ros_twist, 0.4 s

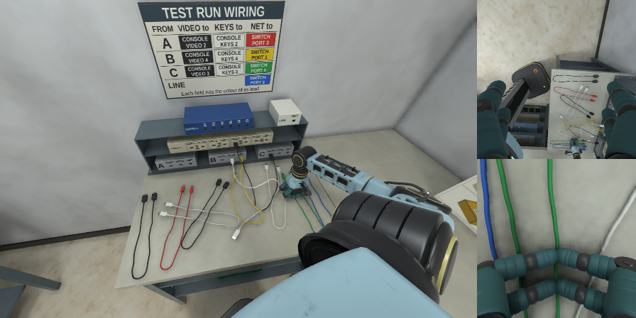R 307 -503 -7, -6 3 -100, 43 90 0, 0, tips 19 -6 110, 19 7 110, -19 7 108, -19 -8 108. L 500 277 574, 0 0 -100, 91 -43 0, 112, tips 19 66 131, 19 -66 131, -19 -66 131, -19 66 131. Base. Head -38 45. Camera 116 -51 648, 56 -44 -71, -62 -79 0

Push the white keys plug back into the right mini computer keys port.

right_twist: {linear: {x: 0.000, y: 0.000, z: 0.000}, angular: {x: 0.00, y: 0.00, z: 0.00}}
right_gripper: {position: 0.000}
right_thumb: {thumb_x: 0.000, thumb_y: 0.007, thumb_z: 0.000}
right_index: {index_x: 0.000, index_y: -0.010, index_z: 0.000}
right_middle: {middle_x: 0.000, middle_y: -0.010, middle_z: -0.001}
right_ring: {ring_x: 0.000, ring_y: 0.009, ring_z: -0.001}
left_twist: {linear: {x: 0.000, y: 0.000, z: 0.000}, angular: {x: 0.00, y: 0.00, z: 0.00}}
left_gripper: {position: 0.112}
left_thumb: {thumb_x: 0.000, thumb_y: 0.000, thumb_z: 0.000}
left_index: {index_x: 0.000, index_y: 0.000, index_z: 0.000}
left_middle: {middle_x: 0.000, middle_y: 0.000, middle_z: 0.000}
left_ring: {ring_x: 0.000, ring_y: 0.000, ring_z: 0.000}
cmd_vel: {linear: {x: 0.000, y: 0.000}, angular: {z: 0.000}}
head: {pan: 0.00, tilt: 0.00}
